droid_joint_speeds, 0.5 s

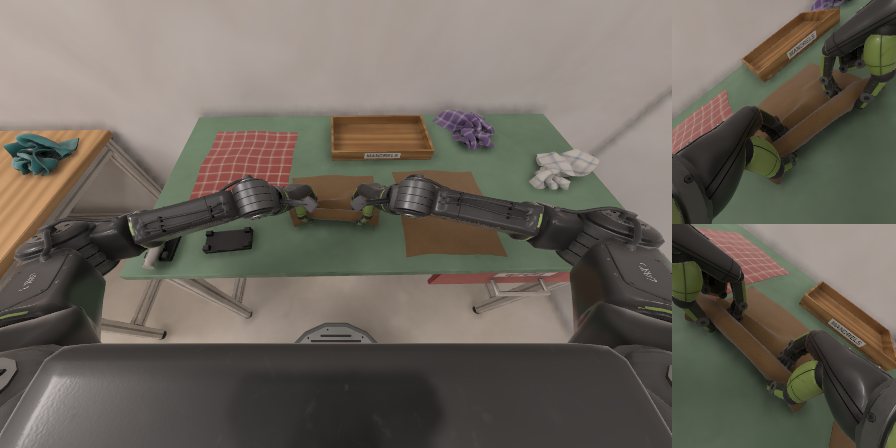R joints 60 43 -82 118 34 -61 70, 447 -64 872, -3 21 -98, 96 27 3, 25, tips 22 22 125, 23 64 126, 7 60 125, -10 43 56, -22 42 51. L joints 54 44 -75 119 34 -64 66, 445 73 871, -3 -20 -98, -97 26 -3, 16, tips 20 -31 124, 23 -65 126, 6 -58 124, -10 -43 56, -22 -42 51. Torso joints 434. Base. Head 0 58. Camera 93 0 1389, 53 0 -85, 0 -100 0

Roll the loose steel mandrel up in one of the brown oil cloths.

[0.00, 0.00, 0.00, 0.00, 0.00, 0.00, 0.00, 0.89, 0.000, 0.000, 0.000, 0.000, 0.000, 0.000, 0.000, -0.004, -0.002, 0.000, 0.000, 0.000, 0.000, 0.000, 0.000, 0.00, 0.00, 0.00, 0.00, 0.00, -0.01, 0.00, 1.00, 0.000, 0.000, 0.000, 0.000, 0.000, 0.000, 0.000, 0.000, 0.000, 0.000, 0.000, 0.000, 0.000, 0.000, 0.000, 0.000, 0.000, 0.000, 0.000, 0.00, 0.00]
